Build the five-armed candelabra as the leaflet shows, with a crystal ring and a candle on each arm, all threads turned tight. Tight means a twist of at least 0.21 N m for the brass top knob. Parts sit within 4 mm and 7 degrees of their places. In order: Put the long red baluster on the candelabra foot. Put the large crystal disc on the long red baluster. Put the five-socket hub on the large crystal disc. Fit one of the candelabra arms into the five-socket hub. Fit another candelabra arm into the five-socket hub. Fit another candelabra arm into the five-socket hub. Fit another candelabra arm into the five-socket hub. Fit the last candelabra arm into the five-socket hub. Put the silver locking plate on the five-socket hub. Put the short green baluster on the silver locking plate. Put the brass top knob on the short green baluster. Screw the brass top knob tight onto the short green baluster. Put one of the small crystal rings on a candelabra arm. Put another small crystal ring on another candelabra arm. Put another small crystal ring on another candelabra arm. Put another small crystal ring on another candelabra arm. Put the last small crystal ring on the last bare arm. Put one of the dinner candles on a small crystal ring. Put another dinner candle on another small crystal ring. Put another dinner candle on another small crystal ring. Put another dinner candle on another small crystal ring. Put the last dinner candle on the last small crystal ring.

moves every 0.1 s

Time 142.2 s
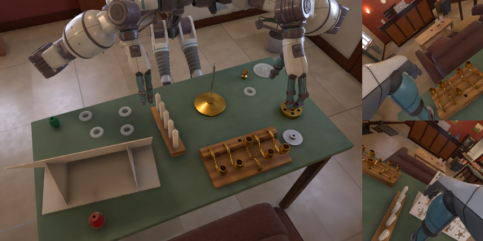C552 R469673428499600500525500403119t521486652i530630654m506630655e366679470 L587661412500600500475500597119t522514652i530370654m506370654e656655510

hold
R500499500 L500498500
R500495500e499494501 L500495500e497503497
R500490500e498487503 L500490501e495503496
R499485500e497482504 L500485501e494499496
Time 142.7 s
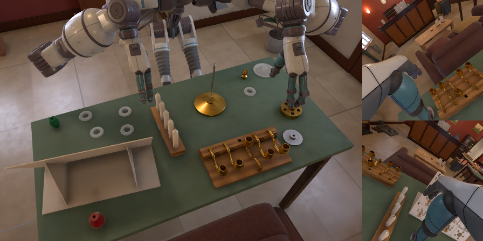C552 R469670428499600500525500403119t521486652i530630654m506630655e366676470 L587658412500600500475500597119t522514652i530370654m506370654e655655509

R500482501e498480504 L500481501e494493497
R500478501e499476503 L499479500e494489497
R500474500499500500500e499474502 L500475500e494486497
R500473500e500475500 L500473500e493486496
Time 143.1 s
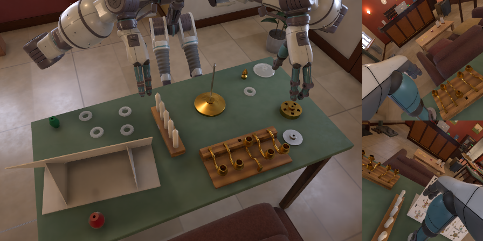C552 R469661428499600499525500403119t521486652i530630654m506630655e366666471 L587649412500600500475500597119t522514652i530370654m506370654e652651508

R500476500e501478501 L500475500e494486497
R500477500e500478502 L500477500e495485499
R500476500e500476502 L500477500e496483499
R500477500e499476502 L500478500499500499500e496483500
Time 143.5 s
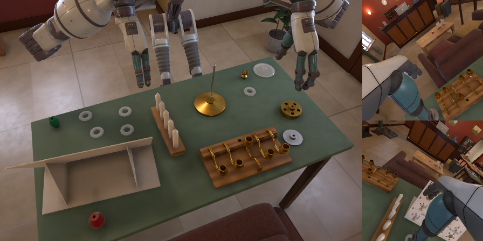C552 R469651428499600499525499403119t521486652i530630654m506630655e366656471 L587638412500600500475500597119t522514652i530370654m506370654e650644506

R500478500e499478503 L500478500e496483500
R500478500e499477503 L500478500e496482500
R500477500e499476503 L500476500e496480500
R500476500e499475503 L500476500e496480500
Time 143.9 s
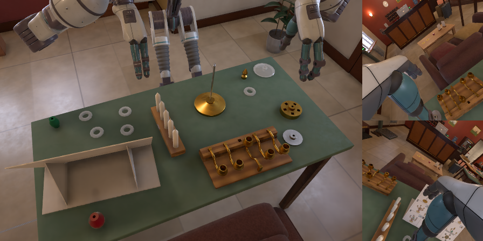C552 R469641428499600499525499403119t521486652i530630654m506630655e366646472 L587629412501600499475501597119t522514652i530370654m506370654e648637506

R500475500e499475503 L500475500e496480500
R500475500e499474503 L500475500e496479500
R500476500e499475504 L500476500e496480501
R500476500e499475504 L499476500e496479501
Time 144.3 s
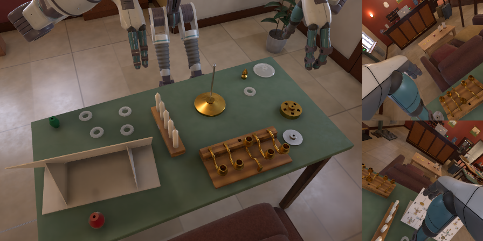C552 R469631428499600499525499403119t521486652i530630654m506630655e366636473 L587618412501600499475501597119t522514652i530370654m506370654e647628506

R500475500499500499500e498474505 L499475500e496478502
R500476501e498475505 L500475501499500500500e496479502
R500478501e499476505 L500478501e497481503
R500479500e499476505 L500479501e496481503
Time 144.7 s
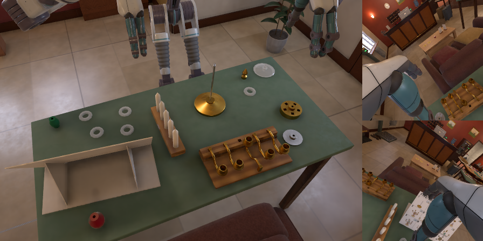C552 R469621428500600498525498403119t521486652i530630654m506630655e365625475 L587608412501600499475501597119t522514652i530370654m506370654e645619507

R500481500e499476506 L500480500e496480504
R499480500e499476506 L500479500e495480504
R499479500e499475507 L500480500e495480505
R500479501e499475507 L500479500e494480505
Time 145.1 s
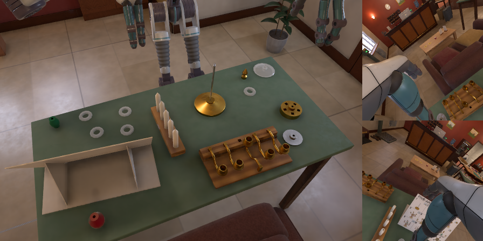C552 R469612428500600498525498403119t521486652i530630654m506630655e365615478 L587599412501600499476502597119t522514652i530370654m506370654e643611509

R501481501e499475508 L500481500e494481506
R500481500e499476509 L500482500e493481507
R500483499e499476510 L500485500e492482508
R500487499500500500500e498476512 L500487500e492483509
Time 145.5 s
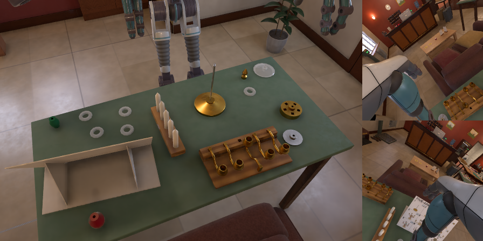C552 R469604428500600498525498403119t521486652i530630654m506630655e365605481 L587591412501600499476501597119t522514652i530370654m506370654e640603511

R500492500e499481511 L501493499501500500500e491489508
R500497499501500501500e500489507 L500499498e492497504
R500502499 L500505498501500500500e494504500
R501504498
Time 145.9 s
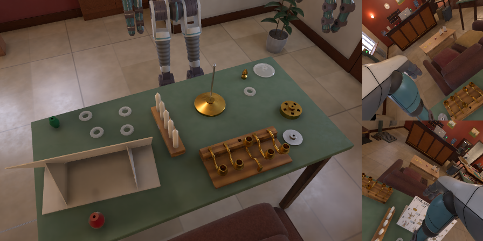C552 R469603428499600500525500403119t521486652i530630654m506630655e364599485 L587591412500600500476500597119t522514652i530370654m506370654e637601514

L501499499
R500495500
hold
hold
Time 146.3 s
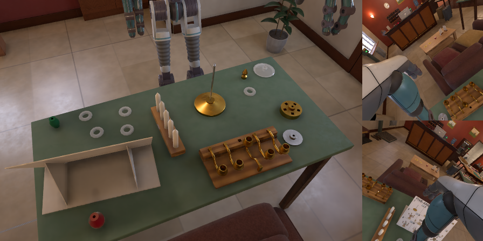C552 R469603428499600500525500403119t521486652i530630654m506630655e364600484 L587591411501600500476500597119t522514652i530370654m506370654e637601513

L500499501501501500500
L502504501502503499500
L504509502504506498500e506495505
L507515504507510498500e510491508
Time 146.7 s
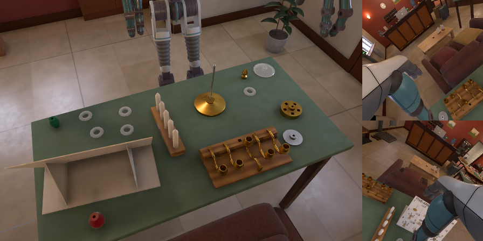C552 R469603428499600500525500403119t521486652i530630654m506630655e364600484 L587594412502600504480497598119t522514652i530370654m506370654e638601514

L510518507509513498500e512489511
L513524510511515498500e514490514
L518527513512517499500e517488517
L522530514512519501500e519487520
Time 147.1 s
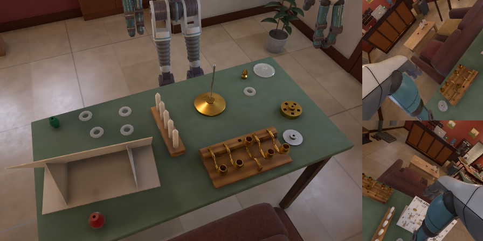C552 R469603428499600499525500403119t521486652i530630654m506630655e364600484 L593603417508598518501482598119t522514652i530370654m506370654e643596520

L526531517512520503500e520486523
L530529520512520506500e520484526
L534529522511520508500e520485528
L537527523509519511500e520486530
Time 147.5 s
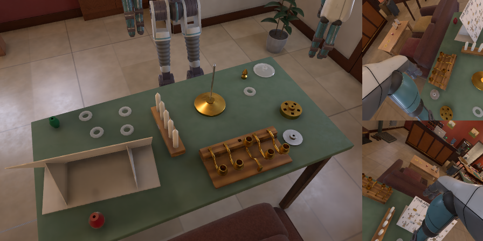C552 R469603428499600499525500403119t521486652i530630654m506630655e364600484 L605616425509594532531467589119t522514652i530370654m506370654e651590530

L539526524506517513500e520487531
L540522523503514514500e520488533
L541519522501511515500e518489532
L541517521499509515500e515490530
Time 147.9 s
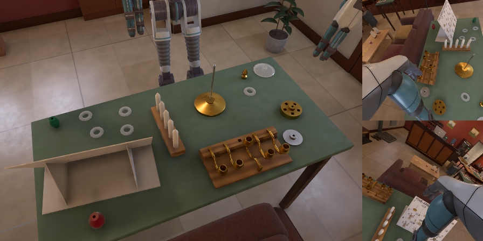C552 R469603428499600499525500403119t521486652i530630654m506630655e364600484 L620626436499593537556470577119t522514652i530370654m506370654e659585543

L539513519496507515500e514491531
L537511518495504513500e512493529
L535511516494502512500e510496526
L531506513493501510500e509495523
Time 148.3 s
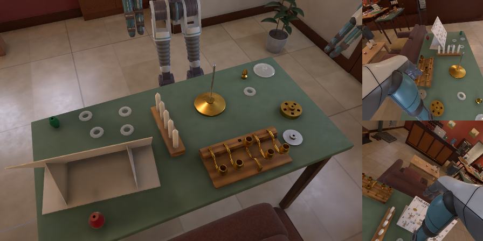C552 R469603428499600499525500403119t521486652i530630654m506630655e364600484 L635631443483594531566487574119t522514652i530370654m506370654e664582555

L526505510494500508500e507496519
L521506508496499505500e505499514
L515501505496499504500e503498510
L508501503
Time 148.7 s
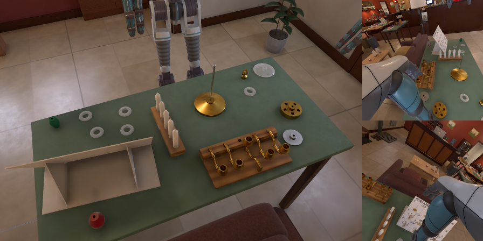C552 R469603428499600499525500403119t521486652i530630654m506630655e364600484 L644633446475594523566499575119t522514652i530370654m506370654e666581562

hold
L500501500
hold
hold
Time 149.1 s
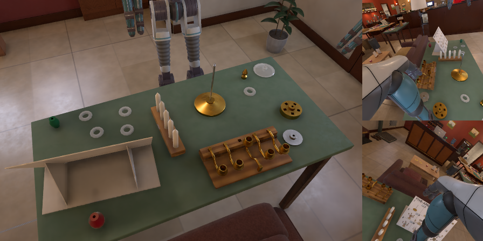C552 R469603428499600499525500403119t521486652i530630654m506630655e364600484 L645633447474594523566500575119t522514652i530370654m506370654e666581562

hold
Ri501500500
Ri502500500m501500500
Ri503500500m502500500
Rm503500500
hold
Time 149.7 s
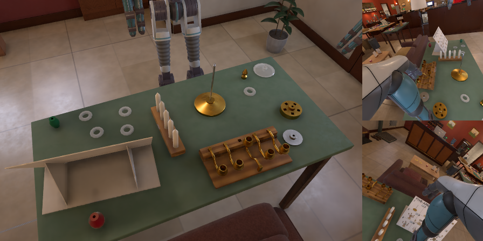C552 R469603428499600499525500403119t521486652i533629654m508630655e364600484 L645633447474594523566500575119t522514652i530370654m506370654e666581562

hold
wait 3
R501500501501500499500
R502501501502500498500
R504503502503500498500
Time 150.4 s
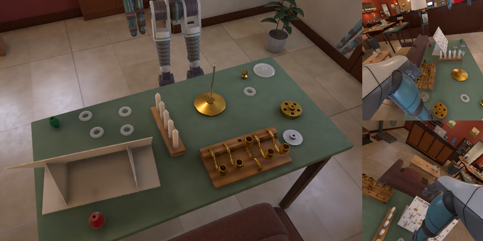C552 R469603428500600501525501403119t521486652i533629654m509630655e364600484 L645633447474594523566500575119t522514652i530370654m506370654e666581562

R505505504504500497500e499499500
R508506505505501495500e498498501
R509506506507501493500e498499502
R511506508509501492500e498499502
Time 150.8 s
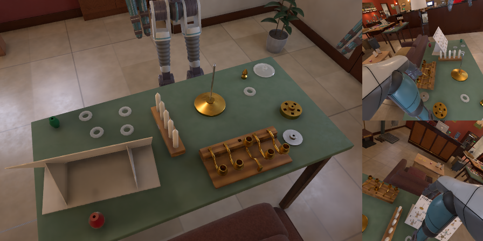C552 R473605431507599508525506403119t521486652i533629654m509630655e364600485 L645633447474594523566500575119t522514652i530370654m506370654e666581562

R512508510510502491500e497499503
R514509511512503490500e497499503
R516507512514503488500e497499503
R517506513515504487500e497499503
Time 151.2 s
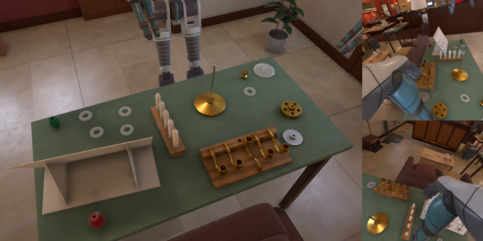C552 R479608436521595525523520405119t521486652i533629654m509630655e363599485 L645633447474594522566500575119t522514652i530370654m506370654e666581562

R517505515517505487500e496499503
R518502516519506486500e496498504
R519500516521507485500e496498504
R519497514523508484500e496499505
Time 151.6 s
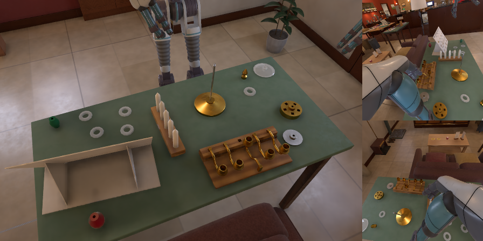C552 R488609444540579546521541411119t521486652i533629654m509630655e362598487 L645633447474594522566500575119t522514652i530370654m506370654e666581562

R518494513525510484500e496499505
R518489511527511484500e495498505
R517488509529513484500e495498505
R516484506531514484500e495498505
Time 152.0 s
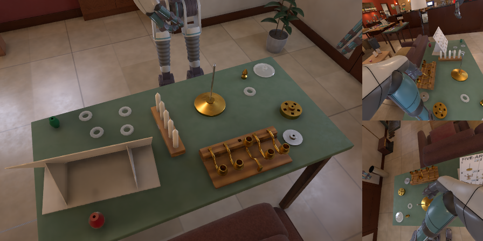C552 R496604450563546562520568429119t521486652i533629654m509630655e360598488 L645634447474594523566500575119t522514652i530370654m506370654e666581562

R515479502532515484500e495497506
R514476499534515484500e495497505
R513474495536516485500e494496505
R511474490538517486500e494495506
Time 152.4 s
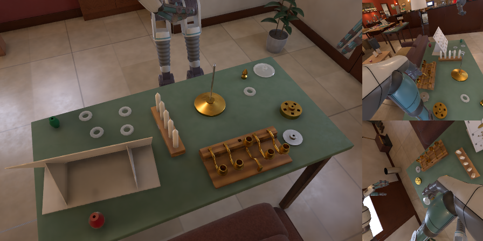C552 R503593450582501558524590464119t521486652i533629654m509630655e358596490 L644634447474594523566500575119t522514652i530370654m506370654e666581562

R510472486540518486500e494492507
R509473483541519486500e494490507
R506477479543519488500e494491506
R504480475545519488500e493490507
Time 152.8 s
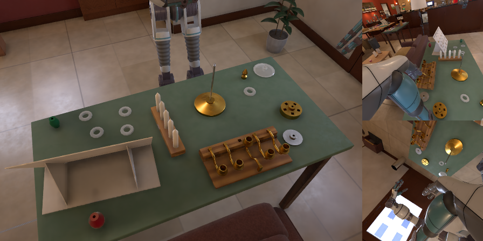C552 R508580442589461521537592512119t521486652i533629654m509630655e356593492 L644634447474594523566500575119t522514652i530370654m506370654e666581562

R501485472547519489500e494488507
R499494469549519490500e494488506
R496502466550519490500e495489505
R495510463551519490500e497490503
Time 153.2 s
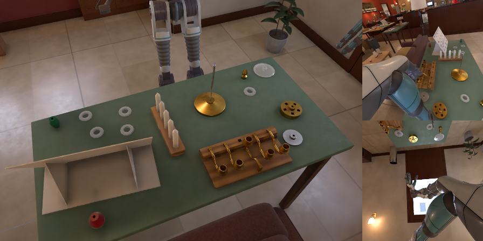C552 R508576426581454464558560555119t521486652i533629654m509630655e354588494 L644634447474594523566500575119t522514652i530370654m506370654e666582562

R494517462552518490500e499489501
R494526463553517490500e501489498
R494534465554517491500
R496539468554517491500
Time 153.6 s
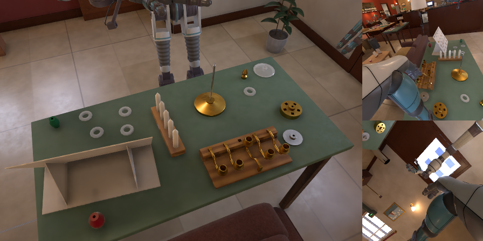C552 R505588409562491422578503562119t521486652i533629654m509630655e355583493 L644634447474594523566500575119t522514652i530370654m506370654e666581562

R497540473552518491500
R497543478549518491500
R497542483547518491500
R496542488545518492500
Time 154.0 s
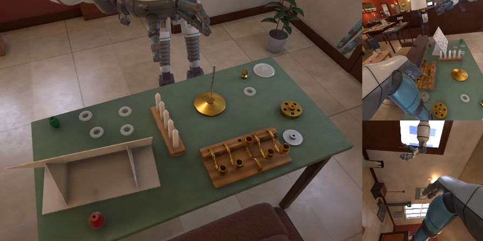C552 R503608399543545422588459525119t521486652i533629654m509630655e358580489 L645633447474594523566500575119t522514652i530370654m506370654e666581562

R496539492542518493500
R496538496539518493500e510490490
R495536499537518494500e509490491
R494532501534518495500e509489492
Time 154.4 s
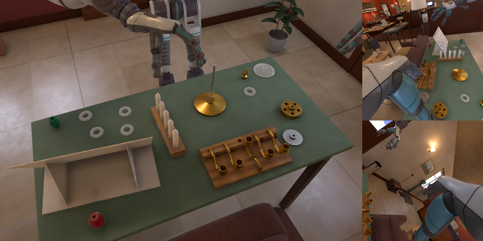C552 R500625398532580450583451474119t521486652i533629654m509630655e363575485 L645633447474594523566500575119t522514652i530370654m506370654e666581562

R493529503531518496500e508489493
R493525505528518497500e508489493
R493525507526517498500e507489494
R493520506524516498500e506492495
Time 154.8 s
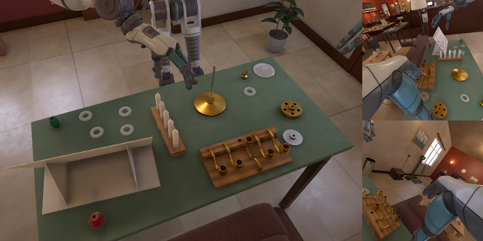C552 R497638401527594481569467436119t521486652i533629654m509630655e366571482 L644634447474594523566500575119t522514652i530370654m506370654e666581562

R493516506521515499500e507491495
R493516507518514500500e506491496
R494513506515513500500e505492497
R495509505513511500500e504493497
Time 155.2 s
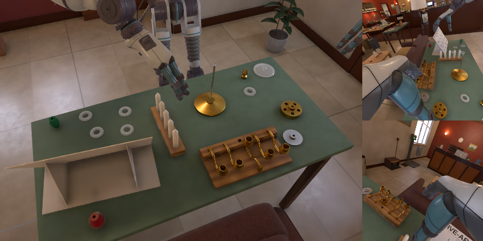C552 R494644404526596502553487416119t521486652i533629654m509630655e368567480 L645633447474594523566500575119t522514652i530370654m506370654e666581562

R495509505511508500500e504495497
R497508504509506500500e503496498
R498502502506505500500
R498502502
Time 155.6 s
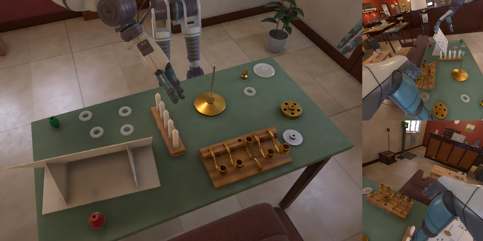C552 R492647406527596512544499410119t521486652i533629654m509630655e370566480 L645633446474594522566500575119t522514652i530370654m506370654e666581562

R498503501501502501500
hold
R501499500500500500500
hold
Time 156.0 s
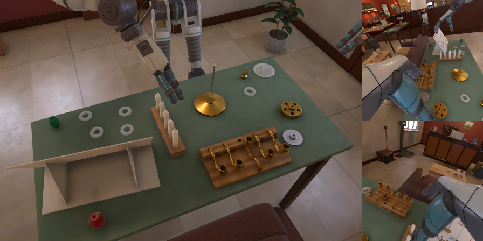C552 R492647407527596512543500410119t521486652i533629654m509630655e370566480 L645633447474594523566500575119t522514652i530370654m506370654e666581562

R500500500
hold
B500498501
B500496501
B500493502
